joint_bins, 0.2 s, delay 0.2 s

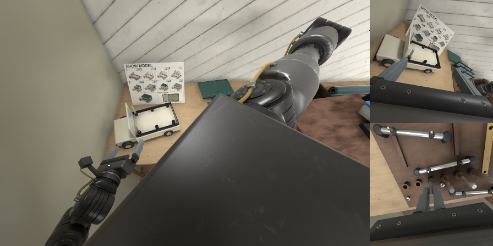R joints 52 98 -136 119 -7 -24 -45, 59 -542 90, -1 0 -100, -74 -67 0, 11. L joints 22 19 -58 134 -21 -58 -112, 386 -68 317, 52 -77 -38, -68 -64 36, 110. Torso joints 925. Base. Head -52 57. Camera 93 -55 787, 33 -42 -84, -79 -62 0

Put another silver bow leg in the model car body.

108 144 160 143 113 128 127 0 127 128 129 128 129 129 127 255 129 128 128 128 128 128
